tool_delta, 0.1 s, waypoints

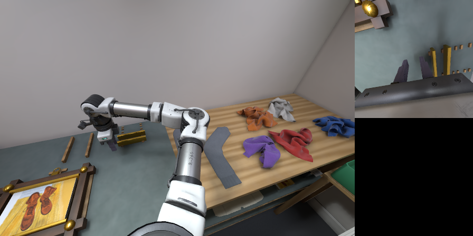R -296 493 395, 1 100 0, -30 0 96, 30. Base. Camera 1425, 0 64 77, 100 0 0

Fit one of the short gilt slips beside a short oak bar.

R446547501497500500500 B500500500
